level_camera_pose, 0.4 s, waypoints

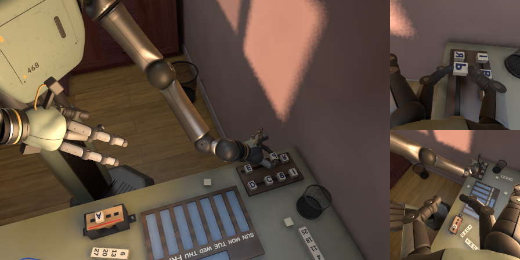R -220 462 365, 51 66 55, 74 0 -68, 36, tips 0 -38 145, 23 103 128, 0 16 147, -23 103 128. L 291 900 564, 79 55 27, 31 1 -95, 24, tips 0 33 145, 23 -103 128, 0 -9 146, -23 -103 128. Base. Camera 974, 0 80 60, 100 0 0
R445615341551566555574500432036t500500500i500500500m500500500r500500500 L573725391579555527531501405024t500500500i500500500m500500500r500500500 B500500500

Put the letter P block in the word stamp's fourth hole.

Rt500500501 L564712388583555509509502400009t500489497m500513494
